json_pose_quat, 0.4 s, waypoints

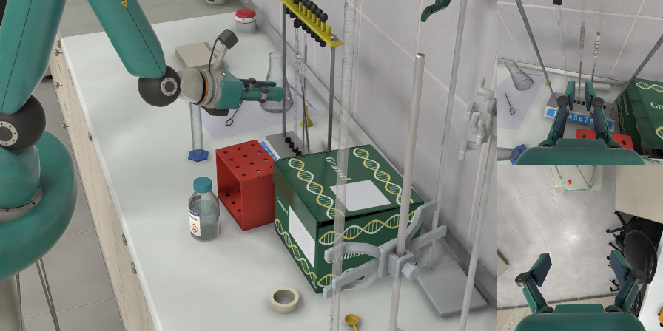R 439 16 277, 0 0 -100, 0 100 0, 96. L 22 658 205, -37 87 -32, 92 39 1, 17. Camera 1355 450 934, -83 10 -55, 13 99 -2
{"right": {"position": [0.439, 0.016, 0.277], "rotation": [0.000, 0.000, -1.000, 0.000], "gripper": 0.096}, "left": {"position": [0.022, 0.658, 0.205], "rotation": [0.484, -0.448, -0.678, -0.325], "gripper": 0.017}}

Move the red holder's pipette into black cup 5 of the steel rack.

{"right": {"position": [0.438, 0.016, 0.277]}, "left": {"position": [0.028, 0.645, 0.216], "rotation": [0.485, -0.449, -0.678, -0.322], "gripper": 0.076}}
